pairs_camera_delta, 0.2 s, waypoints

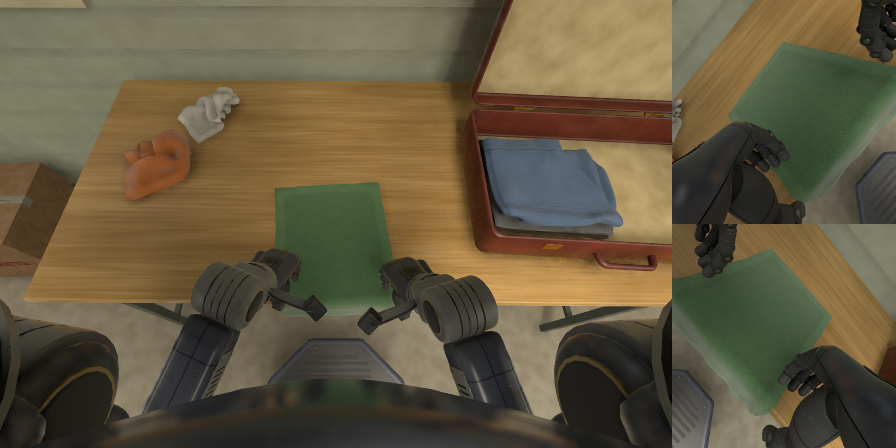R 114 145 605, 6 61 79, -26 -76 60, 49, tips 15 15 125, 21 79 125, 4 79 125, -13 80 122, -28 82 110. L -97 129 613, -5 61 79, -26 76 -60, 49, tips 15 -15 124, 21 -79 125, 4 -79 125, -13 -80 122, -27 -82 110. Base. Head 0 63. Camera 1497, 0 -45 -89

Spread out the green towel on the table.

R: position x=+3 y=-58 z=+17 rotation rx=+4.6 ry=-0.2 rz=+2.6 grip=+6 thumb thumb_x=+0 thumb_y=-3 thumb_z=+0 index index_x=+0 index_y=+2 index_z=+0 middle middle_x=+0 middle_y=+3 middle_z=+0 ring ring_x=+0 ring_y=+2 ring_z=+0 little little_x=+0 little_y=+2 little_z=+0 | L: position x=-8 y=-53 z=+13 rotation rx=+4.7 ry=-0.2 rz=-2.5 grip=+6 thumb thumb_x=+0 thumb_y=+3 thumb_z=+0 index index_x=+0 index_y=-3 index_z=+0 middle middle_x=+0 middle_y=-2 middle_z=+0 ring ring_x=+0 ring_y=-3 ring_z=+0 little little_x=+0 little_y=-2 little_z=+0 | base forward=+0 left=+0 turn_left=+0.0
